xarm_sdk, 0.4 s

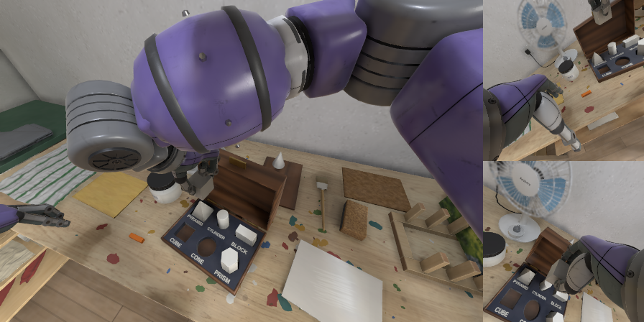R 393 90 376, 0 0 -100, 86 -50 0, 35, tips 15 22 124, 23 72 125, 6 72 125, -10 42 56. L 272 389 325, 0 0 -100, -96 29 0, 96, tips 15 12 123, 21 -106 124, 4 -106 125, -13 -107 122. Base. Head 0 43. Camera 141 0 672, 73 0 -68, 0 -100 0
right.set_servo_cartesian([393.2, 89.9, 376.4, 179.9, 0.1, 59.8])
right.set_gripper_position(309)
right.move_thumb(14.8, 22.5, 124.2)
right.move_index(23.4, 72.4, 125.2)
right.move_middle(6.3, 72.4, 125.4)
right.move_ring(-10.0, 42.0, 55.9)
left.set_servo_cartesian([271.6, 389.2, 324.7, -179.9, 0.0, -107.1])
left.set_gripper_position(850)
left.move_thumb(15.1, 12.0, 123.1)
left.move_index(21.1, -105.7, 124.2)
left.move_middle(4.0, -106.2, 125.3)
left.move_ring(-12.5, -106.9, 121.6)
base.move(0.0, 0.0, 0.0)
head.move(0.1, 43.1)

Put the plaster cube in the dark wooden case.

right.set_servo_cartesian([381.7, 139.3, 313.5, 180.0, -0.1, 59.9])
right.set_gripper_position(179)
right.move_thumb(16.3, 39.6, 120.2)
right.move_index(22.5, 63.3, 123.3)
right.move_middle(6.0, 63.6, 123.1)
right.move_ring(-9.9, 41.7, 56.6)
left.set_servo_cartesian([271.8, 389.1, 324.8, -179.9, 0.0, -107.1])
base.move(0.1, -0.2, 0.0)
